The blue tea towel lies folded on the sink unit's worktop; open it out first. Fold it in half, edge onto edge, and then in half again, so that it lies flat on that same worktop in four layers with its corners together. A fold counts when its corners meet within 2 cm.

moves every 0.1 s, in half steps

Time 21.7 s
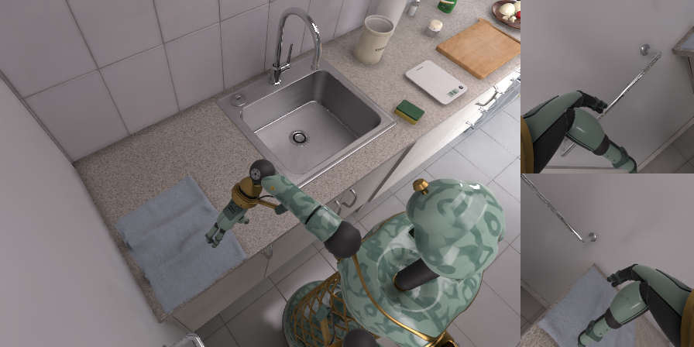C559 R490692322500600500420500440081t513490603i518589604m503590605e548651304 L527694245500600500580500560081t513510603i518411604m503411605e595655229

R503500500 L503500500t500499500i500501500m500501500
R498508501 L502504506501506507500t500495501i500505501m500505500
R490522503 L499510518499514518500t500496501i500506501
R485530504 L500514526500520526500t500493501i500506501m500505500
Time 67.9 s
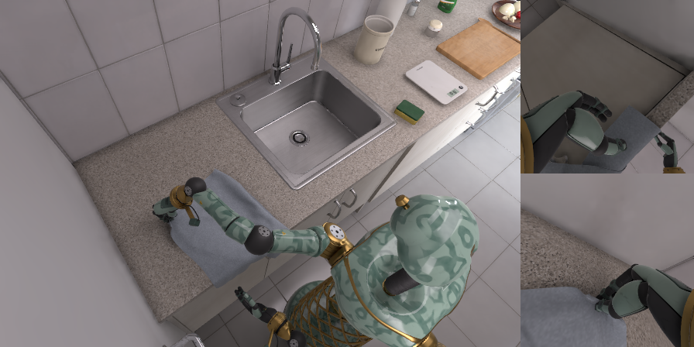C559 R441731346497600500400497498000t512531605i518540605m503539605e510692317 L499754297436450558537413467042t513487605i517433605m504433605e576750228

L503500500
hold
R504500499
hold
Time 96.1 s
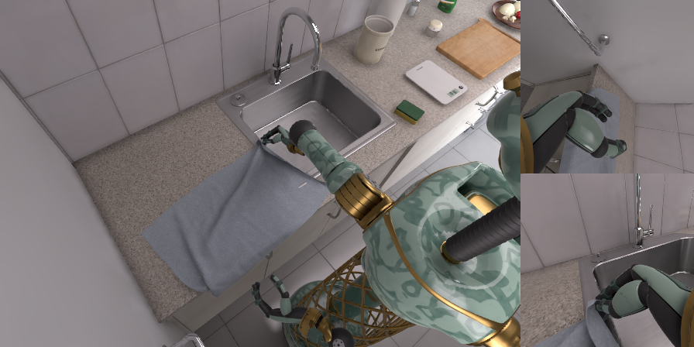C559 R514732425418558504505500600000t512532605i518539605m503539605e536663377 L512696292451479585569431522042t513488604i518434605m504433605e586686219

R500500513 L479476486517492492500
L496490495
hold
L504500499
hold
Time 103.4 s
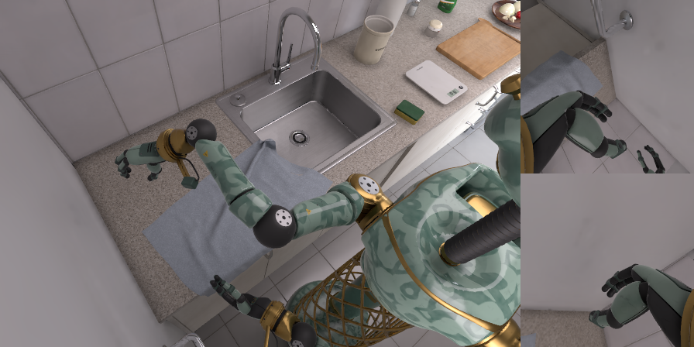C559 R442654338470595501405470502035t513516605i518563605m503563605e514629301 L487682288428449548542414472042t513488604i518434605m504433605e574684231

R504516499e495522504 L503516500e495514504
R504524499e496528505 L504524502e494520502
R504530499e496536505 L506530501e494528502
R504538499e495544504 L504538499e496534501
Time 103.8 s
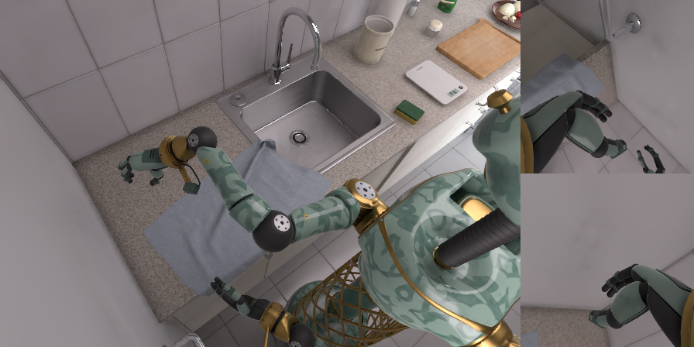C559 R441660338470595501405470502035t513516605i518563605m503563605e513634301 L487688288428449548542414472042t513488604i518434605m504433605e574689231

R504544499e495548504 L504546499e495538504
R504550499e494550502 L506552501e498542507
R506546501e495548504 L506546501e496540505
R506542501e495546504 L504542499e494536502
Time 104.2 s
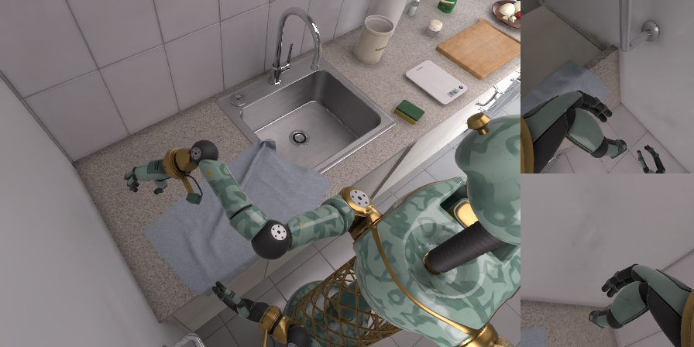C559 R441671338469595501405469502035t513516605i518563605m503563605e513644301 L487699288429449548542414472042t513488604i518434605m504433605e575699232

R504540499e495544504 L504540499e494536502
R504540499e495544504 L504540499e494536502
R504542499e495546504 L504540499e494536502
R504540499e495544504 L504538499e494536502
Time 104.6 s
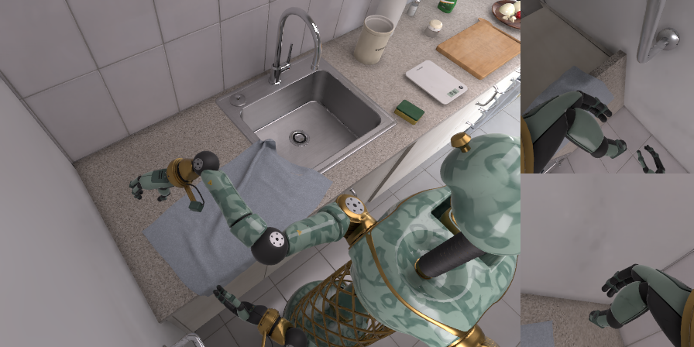C559 R441679338470595501405469502035t513516605i518563605m503563605e513654300 L487707288429449548542414472042t513488604i518434605m504433605e575708232

R504540499e495544504 L504540499e494536502
R506538501e495544504 L506538501e494536502
R506540501e495546504 L506540501e495536504
R504536499e496542505 L504536499e494534502
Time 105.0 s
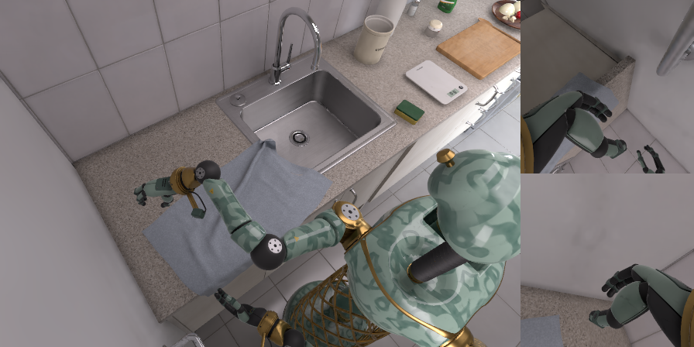C559 R442689338470595501405470502035t513516605i518563605m503563605e513663300 L487717288428449548542414472042t513488604i518434605m504433605e575717232

R504538499e496542505 L503538500e494534502
R504538499e496544505 L504538499e494536502
R504540499e495546504 L506540501e496538501
R504542499e495546504 L504542499e495538504
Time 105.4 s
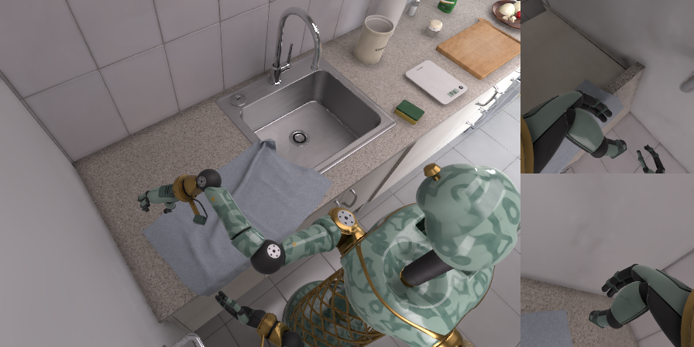C559 R442697338470595501405470502035t513516605i518563605m503563605e513671301 L487725288428449548542414472042t513488604i518434605m504433605e575726232

R504540499e495544504 L503540500e494536502
R504538499e496544505 L503540500e494536502
R504542499e495546504 L506542501e496538501
R503542500e495546504 L506542501e497538502
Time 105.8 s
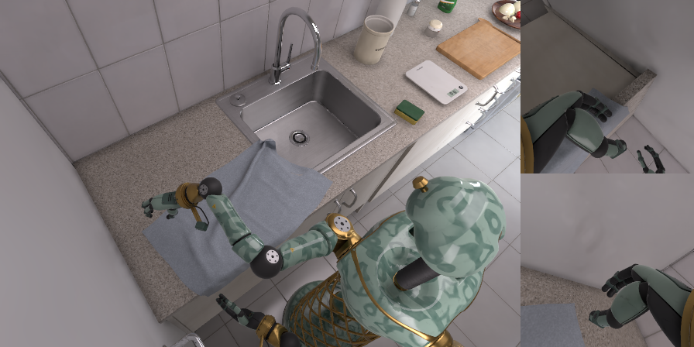C559 R442707338470595501405470502035t513516605i518563605m503563605e513681300 L487735288428449548542414472042t513488604i518434605m504433605e575735232

R503538500e495544504 L504538499e496536501
R506538501e495544504 L503538500e496536501
R504540499e497544502 L503540500e496538501
R504540499e497546502 L504540499e496538501
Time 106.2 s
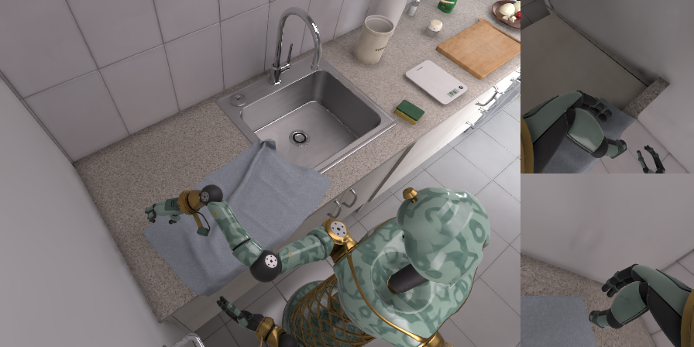C559 R442716338470595501405469502035t513516605i518563605m503563605e513690301 L487744288428449548542414472042t513488604i518434605m504433605e575744232

R504542499e497546502 L504542499e496538501
R504540499e496544505 L504540499e496538501
R503532500e496542505 L503532500e494534499
R503524500e496536505 L503524500e494526499
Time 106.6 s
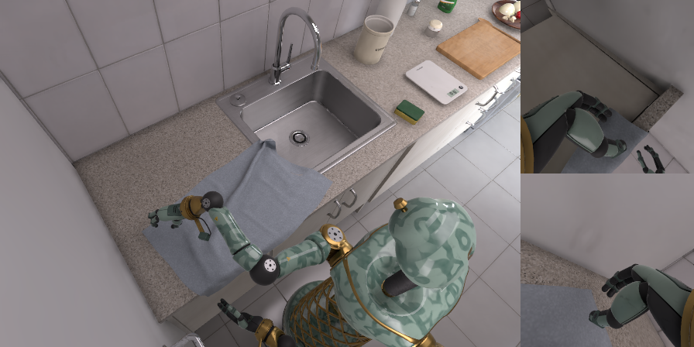C559 R442724338470595501405470502035t513516605i518563605m503563605e513699301 L487752288428449548542414472042t513488604i518434605m504433605e574753232

R504516499e496524505 L506516501e496516501
L506508501
hold
hold
hold
